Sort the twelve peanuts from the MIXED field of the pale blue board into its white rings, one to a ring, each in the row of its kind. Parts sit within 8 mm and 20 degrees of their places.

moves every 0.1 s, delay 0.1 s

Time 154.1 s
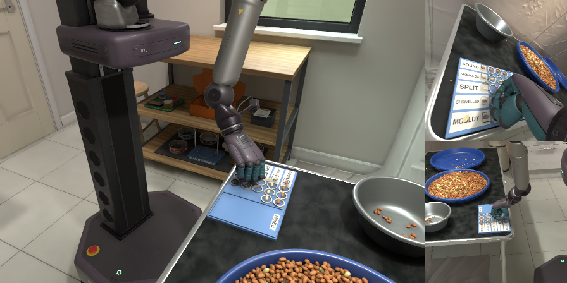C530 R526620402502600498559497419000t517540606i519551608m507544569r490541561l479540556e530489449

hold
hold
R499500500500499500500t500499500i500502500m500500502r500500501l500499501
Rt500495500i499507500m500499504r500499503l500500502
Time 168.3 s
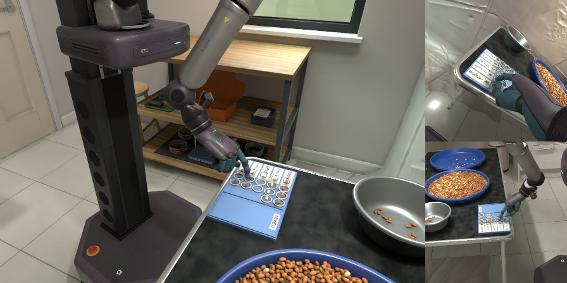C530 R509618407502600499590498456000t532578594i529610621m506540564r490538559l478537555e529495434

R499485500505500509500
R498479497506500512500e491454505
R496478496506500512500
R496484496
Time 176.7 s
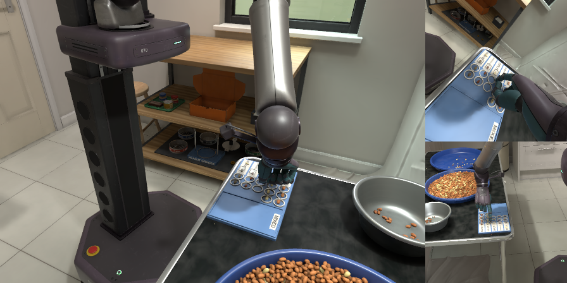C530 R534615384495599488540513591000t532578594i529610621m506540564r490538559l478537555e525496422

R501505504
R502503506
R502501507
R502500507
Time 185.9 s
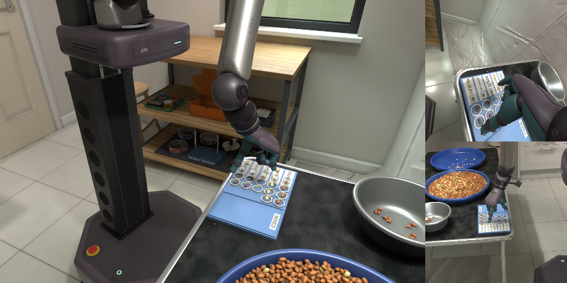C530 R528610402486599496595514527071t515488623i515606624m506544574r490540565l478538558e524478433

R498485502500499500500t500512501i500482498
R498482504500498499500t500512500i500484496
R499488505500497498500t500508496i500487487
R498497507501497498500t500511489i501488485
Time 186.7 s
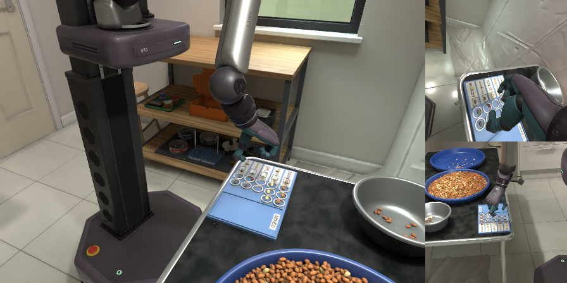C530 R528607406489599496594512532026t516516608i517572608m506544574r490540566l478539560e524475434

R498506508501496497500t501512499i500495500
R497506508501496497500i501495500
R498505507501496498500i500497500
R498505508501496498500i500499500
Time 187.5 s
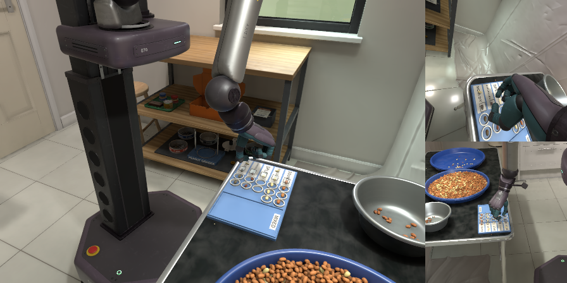C530 R528611411494600498591506540006t517531606i518560607m506544574r490540566l479539560e525480433

R498506507501496497500t501502501i500501501m501500500r500501500l500500499
R498506507501496497500t500500501m500500501l500500501
R498505508501496498500l500500501
R498505508501496498500r500500501
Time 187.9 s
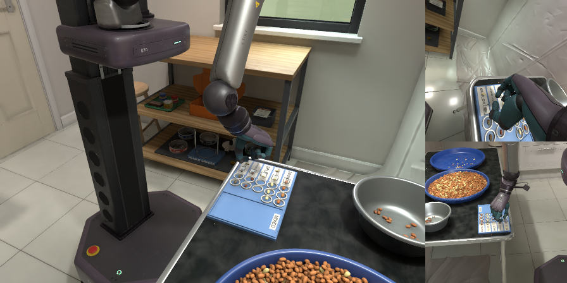C530 R527614413497600498590503544002t518534606i518560608m506543574r490541566l479539559e526483432

R498506508501497498500
R498506507501497498500
R497506507501497498500
R498505507502496498500
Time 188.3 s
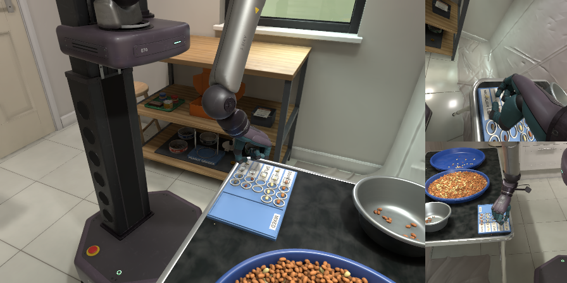C530 R527616416500600500588501548003t517533606i518561608m506543575r490540566l478539560e527486432

R498503507502496498500
R498503506501497498500
R498504505501498498500
R498504503
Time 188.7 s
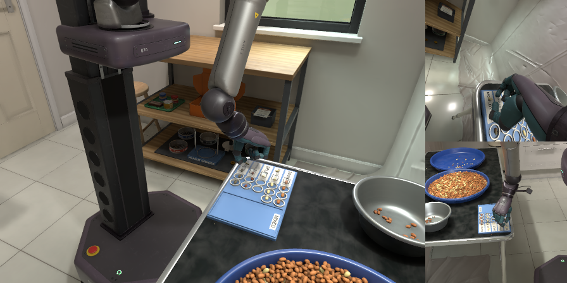C530 R527617419502600501586498552003t517533606i518561608m506543575r490540566l478539560e527488431

hold
hold
R499500500
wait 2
R499502503
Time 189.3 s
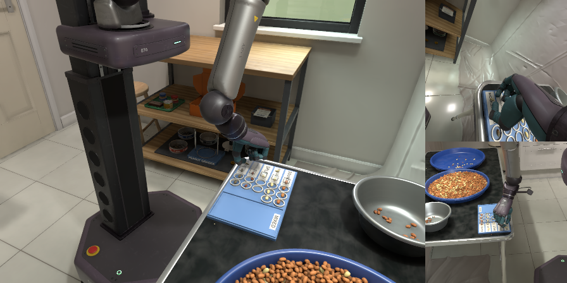C530 R527618419502600501585497552003t517533606i518561608m506543575r490540566l478539560e527489431

R499504505
R498507505
R498508502
R499507501500499500500
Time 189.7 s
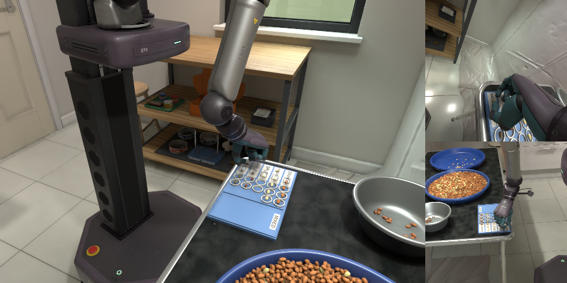C530 R527620420502600501585497552003t517533606i518561608m506543575r490540566l478539560e527490431

R499505500
hold
hold
hold
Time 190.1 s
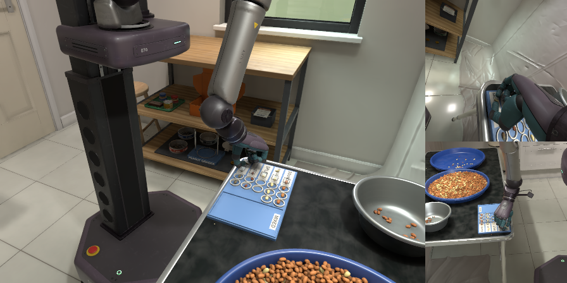C530 R527621420502600501585497553003t517533606i518561608m506543575r490540566l478539560e528492431

hold
hold
Rt500505500i500495500
hold
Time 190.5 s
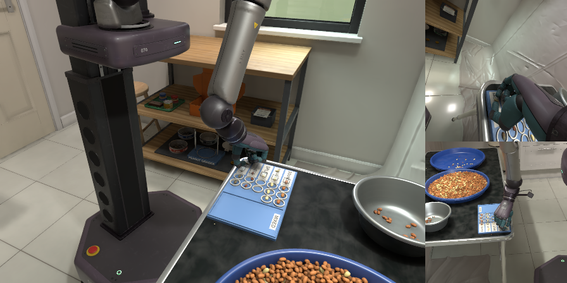C530 R527621420502600502585497553003t517534606i518561608m506543575r490540566l478539560e528492431

R499500500500499500500i500495500
Rt500497500i501495500
Ri501495500
Ri501495500
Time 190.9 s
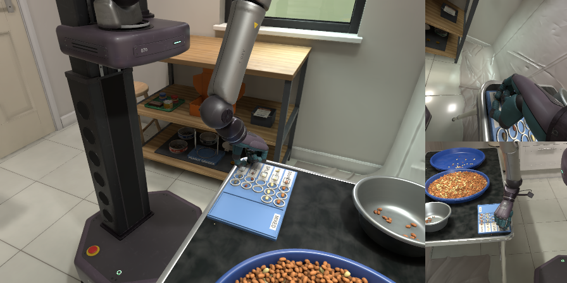C530 R527621420502600502585497553000t518536606i519555608m506543574r490540566l478539560e528492431

Rt500502499i500499499m500500499r500500499l500500499
Ri500500499m500500497r500500497l500500498
Rt500504499i500500499l501500497
Rm500500497r500500497
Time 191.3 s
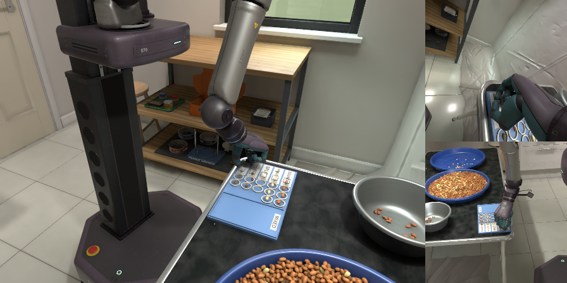C530 R527622420502600502585497553000t518536605i519552607m506543572r490540564l478539558e528492431

Rm500500497l500501498
R499499499i500499500r500501498
R499497499
R499494500
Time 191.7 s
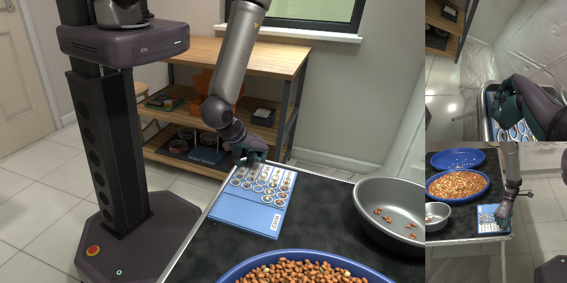C530 R527621420502600502585497553000t518537605i519552607m506543569r490541561l478540556e528492431

R499489500e500493507
R499486500i500498499e499489506
R499488500
hold
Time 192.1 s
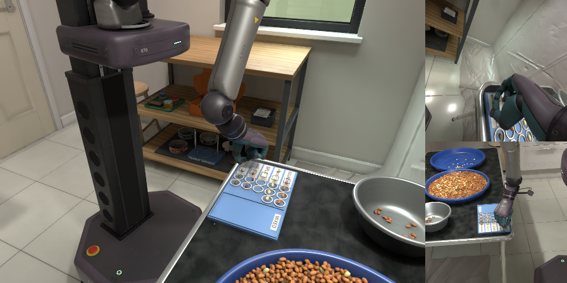C530 R527618420502600501585497553000t518537605i519552607m506543569r490541561l478540556e527490432

Rt500502500
hold
hold
R501497494500508500500
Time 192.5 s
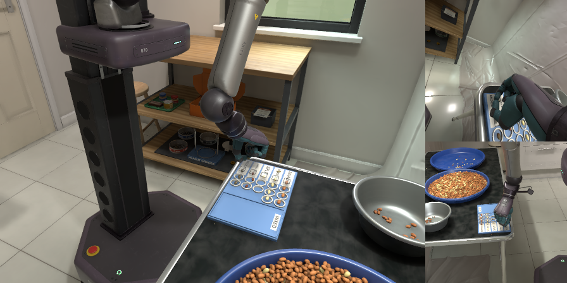C530 R527617420502600501585497553000t518538606i519552607m506543569r490541561l478540556e527488432

R504495487500517500500
R506494479500528500500
R508495473500535500500
R508497470500540500500
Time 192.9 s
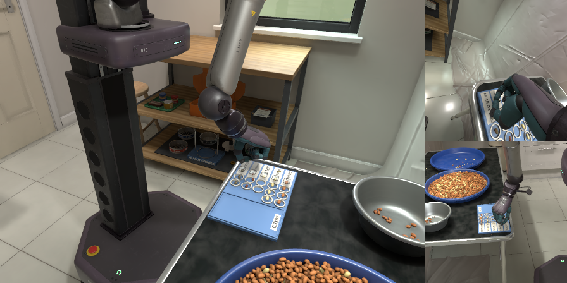C530 R529616415502600501595498530000t518538606i519552607m506543569r490541561l478540556e526485429

R509499469500542500500e497495495
R509503469499542500500
R509505470499541500500
R507507475499535500500
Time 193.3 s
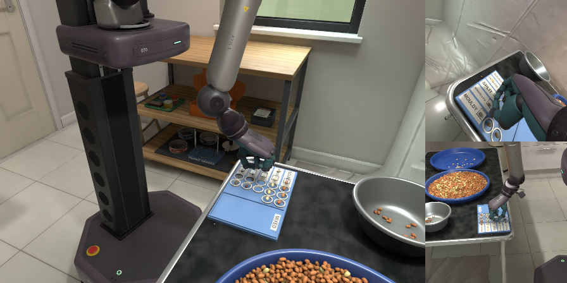C530 R532616404502600500598498483000t518538606i519552607m506543569r490541561l478540556e525484428

R505509481500527499500
R503509488500516499500
R501509494500508500500
hold
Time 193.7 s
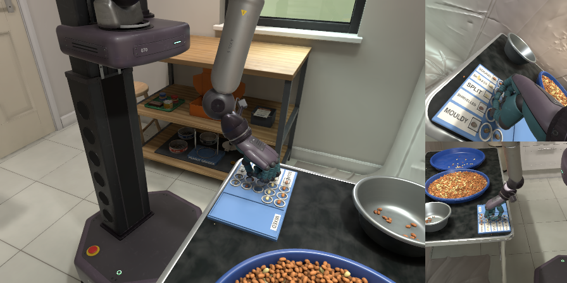C530 R533619400503600499592497460000t518538606i519552607m506543569r490541561l478540556e525485428

hold
hold
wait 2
R499500500500499500500t500501500i500499500
Rt500499500i500501500
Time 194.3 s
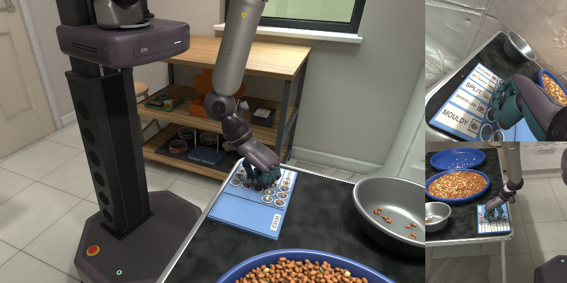C530 R534620399502600499591498459000t518538606i519552607m506543569r490541561l478540556e526487428

R499499500t500496500i500503500
R499495500t500494501i499505500
R499492500500502500500t500496500i499508500m500500502r500500502l500500502
R503490504500507500500t500499500i499506500r500499503l501499503
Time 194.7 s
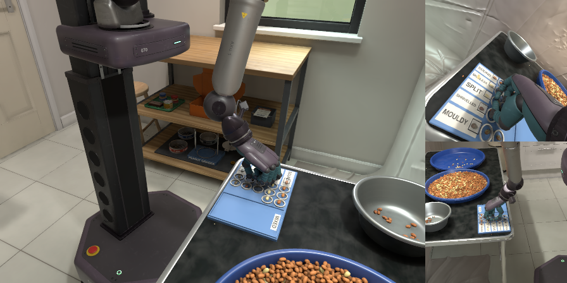C530 R534620399502600499591498460001t518533606i519556608m506543569r490541561l478540556e525486428

R508490510500513499500m500500502
R514492517499520499500m500500502r500500502l500500501
R517494522499525500500m500500502r500500502l500500501e506492551
R520497525500528500500m500500502e506496561
